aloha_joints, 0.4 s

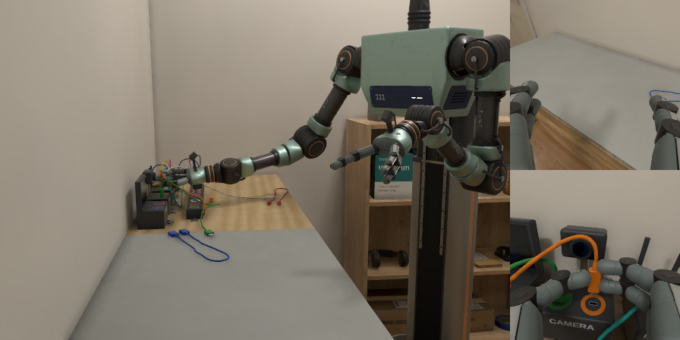R joints 8 28 69 100 15 13, 653 -549 902, 91 -40 -10, -39 -91 13, 6, tips 0 -13 129, 12 10 130, -12 11 131. L joints -9 -1 137 0 -62 89, 532 236 1035, 91 0 -41, 0 -100 0, 126, tips 0 75 145, 12 -74 147, -12 -74 147. Torso joints 736. Base. Camera 1351 1014 1228, -56 -81 -17, -82 57 -1
[-0.160, -0.014, 2.385, -0.005, -1.079, 1.562, 1.00, 0.000, 0.075, 0.145, 0.012, -0.074, 0.147, -0.012, -0.074, 0.147, 0.142, 0.489, 1.204, 1.737, 0.258, 0.234, 0.05, 0.000, -0.013, 0.129, 0.012, 0.010, 0.130, -0.012, 0.011, 0.131, 0.736, 0.000, 0.000, 0.000]

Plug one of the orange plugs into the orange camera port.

[-0.161, -0.013, 2.385, -0.004, -1.078, 1.563, 1.00, 0.000, 0.075, 0.145, 0.012, -0.074, 0.147, -0.012, -0.074, 0.147, 0.149, 0.477, 1.197, 1.752, 0.275, 0.209, 0.00, 0.000, 0.003, 0.119, 0.012, -0.002, 0.123, -0.012, -0.003, 0.123, 0.736, 0.000, 0.000, 0.000]
